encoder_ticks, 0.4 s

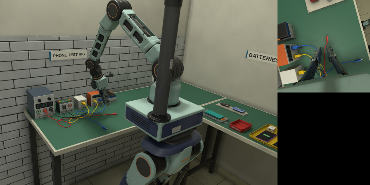R joints -15 48 -5 103 -28 36 125, 515 -2 92, 1 -34 -94, -100 0 -1, 21. Torso joints 399. Base. Camera -620 714 657, 71 -61 -34, -63 -77 8
1876,2589,1989,3220,1733,2461,3473,21,399,0,0,2048

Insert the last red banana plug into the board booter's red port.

1914,2601,1977,3218,1779,2478,3541,21,399,0,0,2048
